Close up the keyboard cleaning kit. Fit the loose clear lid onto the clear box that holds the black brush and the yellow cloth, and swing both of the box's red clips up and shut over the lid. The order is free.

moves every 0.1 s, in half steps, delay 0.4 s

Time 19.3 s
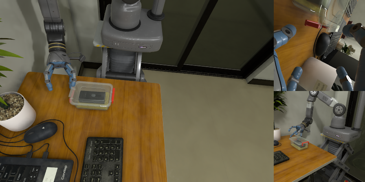C556 R447631335520547414460424449090t500448623i551500623m500551623r448500623e448537390

R522500477
R515488490
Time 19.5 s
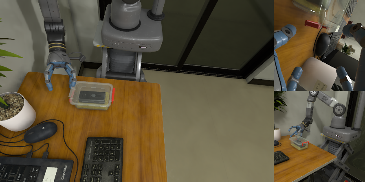C556 R447631334520547414460424449090t500448623i551500623m500551623r448500623e448538388

R506482499
R495484503
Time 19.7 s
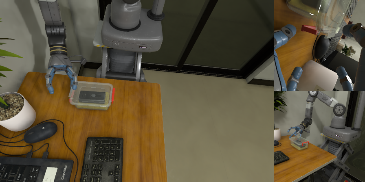C556 R449632330520547414460424449090t500448623i551500623m500551623r448500623e449538386

R485490501
R482494500
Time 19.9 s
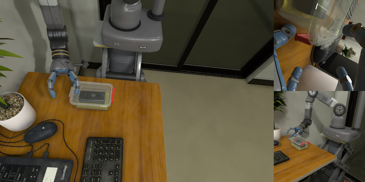C556 R452632327520547414460424449090t500448623i551500623m500551623r448500623e451538383

R483492502
R485486501
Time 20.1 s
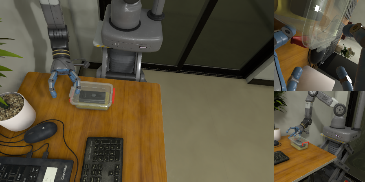C556 R452631327520547414460424449090t500448623i551500623m500551623r448500623e451537384

R489484501
R491482500
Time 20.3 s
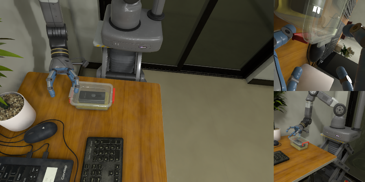C556 R450630327520547414460424449090t500448623i551500623m500551623r448500623e451537384

R494478501t500500501
R496476502
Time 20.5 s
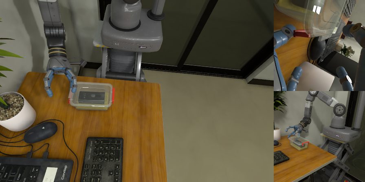C556 R448630327520547414460424449090t500448623i551500623m500551623r448500623e451536385

R501476502
R512478501
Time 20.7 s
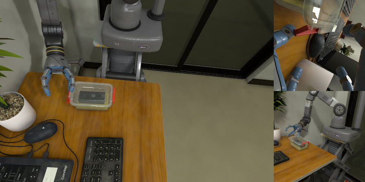C556 R447628327520547414460424449090t500448623i551500623m500551623r448500623e451535386

R518480500
R512488501t500500499
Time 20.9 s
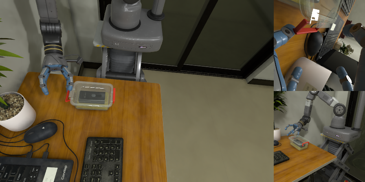C556 R446626327520547414460424449090t500448623i551500623m500551623r448500623e452534386

hold
R501498502
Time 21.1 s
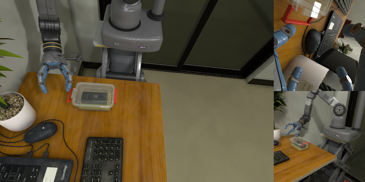C556 R447623327520547414460424449090t500448624i551500623m500551623r448500623e454530387

hold
hold
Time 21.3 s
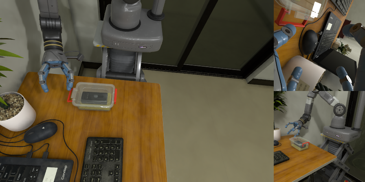C556 R449621327520547414460424449090t500448624i551500623m500551623r448500623e455529387

hold
hold
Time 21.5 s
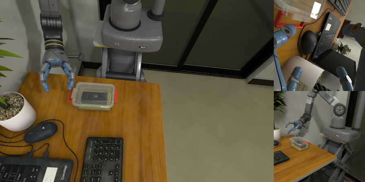C556 R449621327520547414460424449090t500448623i551500623m500551623r448500623e455529387

R503498501
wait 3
R483506511500498500500
R472516519500494500500
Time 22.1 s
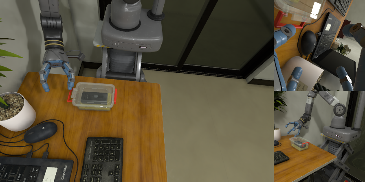C556 R449621327520547414460424449090t500448623i551500623m500551623r448500623e455529387

R478530518
R494542510
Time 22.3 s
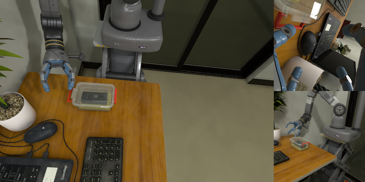C556 R449621327520547414460424449090t500448623i551500623m500551623r448500623e455529387

R510536497
R521524489
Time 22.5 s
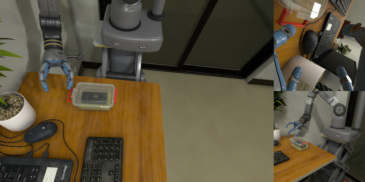C556 R446623329522547414461424448090t500448623i551500623m500551623r448500623e453531388

R524508485
R522496486
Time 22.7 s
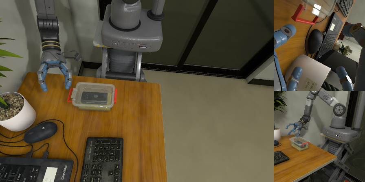C556 R445628330522547414461424448090t500448623i551500623m500551623r448500623e450535388

R512494494
R504496498
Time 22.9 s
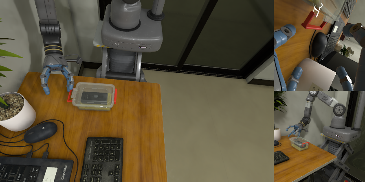C556 R447631329522547414461424448090t500448623i551500623m500551623r448500623e449538386

R500498500
hold
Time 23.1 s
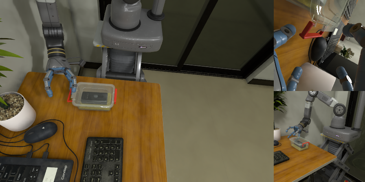C556 R449631328522547414461424448090t500448623i551500623m500551623r448500623e450538385

R500496500
R497488499
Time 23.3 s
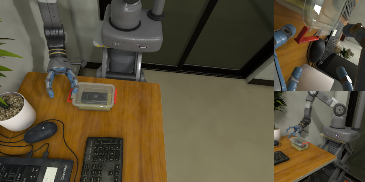C556 R450630327522547415461424448090t500448623i551500623m500551623r448500623e451537384

R496480497
R496476497
R496476500
R496476502
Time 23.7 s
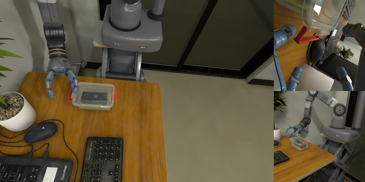C556 R450630327522547414461424448090t500448623i551500623m500551623r448500623e451536384

R498476501
R504478500
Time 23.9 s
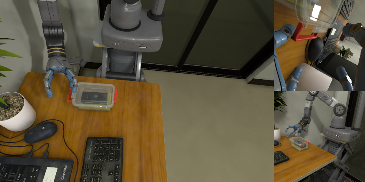C556 R449628326522547414461424448090t500448623i551500623m500551623r448500623e452534385

R510480502
R508488503
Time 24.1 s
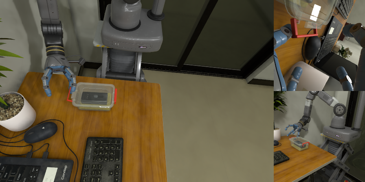C556 R449625326522547415461424448090t500448623i551500623m500551623r448500623e453532385

hold
hold
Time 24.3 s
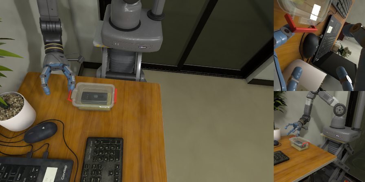C556 R449623326522547415461424448090t500448623i551500623m500551623r448500623e455530386

R491480500498500501500
R485460501501500502500t500495500i506500500m500506500r494500500
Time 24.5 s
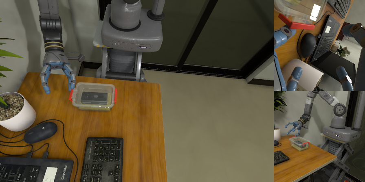C556 R450621326522547415461424448090t500448623i551500623m500551623r448500623e455530386

R497452515511500503500t500489500i513500500m500513500r488500500
R517450532521500505500t500489500
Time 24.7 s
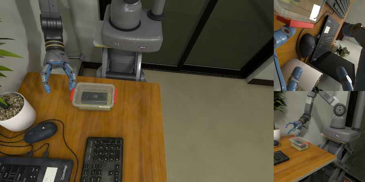C556 R450621326522547415461424448090t500448623i551500623m500551623r448500623e456529386

R531454542523500506500
R539464545521500505500r497500500
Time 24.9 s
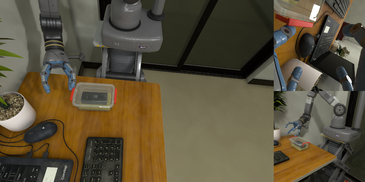C556 R449618326522547414462423448090t500448623i552500623m500551623r448500623e457526388

R543472548518500504500t500499500
R541478544515498503500
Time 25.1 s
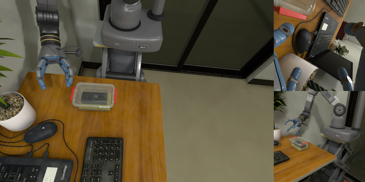C556 R449613328521552417463426444105t500441623i559500623m500559623r441500623e463519391

R526486527510498502500
R509494509
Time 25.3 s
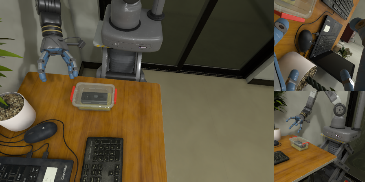C556 R453609333519559422464430438114t500437623i564500623m500563623r437500623e470513395

hold
hold
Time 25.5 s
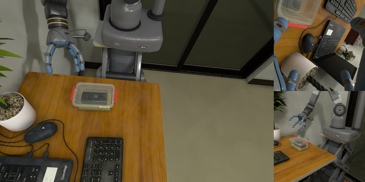C556 R457606338518565426465434434115t500436623i564500623m500564623r436500623e477509399

hold
hold
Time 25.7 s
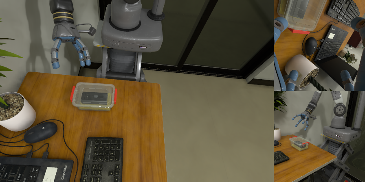C556 R460605341518567428466435432115t500436623i564500623m500564623r436500623e478508400

hold
hold
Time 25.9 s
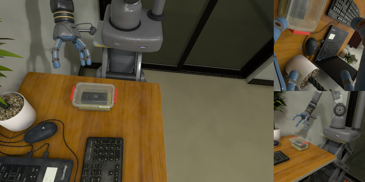C556 R460605341518567428466436432115t500436623i564500623m500564623r436500623e478508400

hold
hold
